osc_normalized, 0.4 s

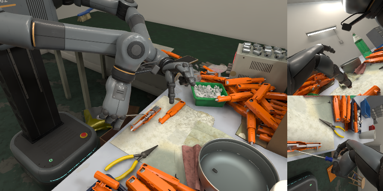R 628 -82 800, -53 2 -85, 53 -77 -35, 1, tips 16 33 107, 25 56 108, 6 45 63, -14 43 57. L 774 102 853, 69 -49 -53, -52 18 -84, 73, tips 33 14 121, 30 -110 121, 6 -40 65, -13 -38 59. Camera 956 -388 1192, -46 67 -57, 82 58 2

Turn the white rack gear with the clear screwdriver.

[0.008, 0.016, -0.021, 0.000, 0.000, 0.000, 1.00, 0.000, 0.000, 0.000, 0.000, 0.000, 0.000, 0.000, 0.000, 0.000, 0.000, 0.000, 0.000, 0.000, 0.000, 0.000, 0.000, 0.000, 0.000, -0.53, 0.000, 0.000, 0.000, 0.000, 0.000, 0.000, 0.000, 0.000, 0.000, 0.000, 0.000, 0.000]
